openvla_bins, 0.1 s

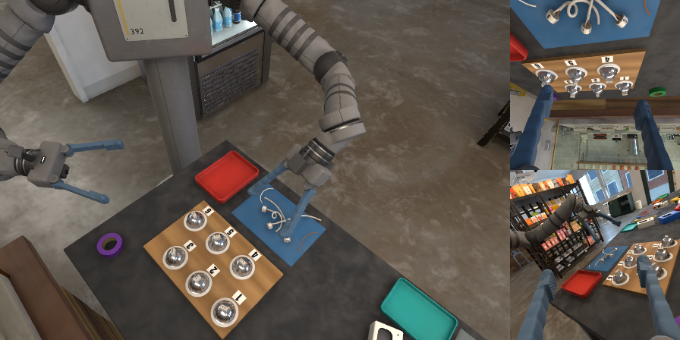R -335 1 721, 99 10 6, -6 91 -41, 124. L 33 95 721, -60 75 28, 50 62 -61, 124. Camera 756, 4 -62 -78

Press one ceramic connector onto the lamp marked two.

128 128 128 128 128 128 255 129 126 130 132 131 131 255
